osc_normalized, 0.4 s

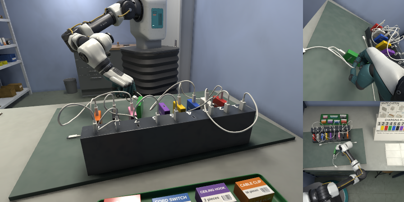R 401 -410 75, -6 6 -100, 68 74 1, 0, tips 18 38 106, 19 51 108, 7 45 63, -10 43 56, -22 42 51. Base. Camera 1016 -700 347, -76 52 -39, 57 82 -2

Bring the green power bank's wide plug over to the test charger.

[-0.004, -0.009, -0.016, 0.003, 0.000, 0.011, 0.79, -0.006, -0.129, 0.034, -0.025, 0.156, 0.026, 0.000, -0.021, 0.047, 0.001, -0.014, 0.053, 0.005, -0.013, 0.045, 0.000, 0.000, 0.000]
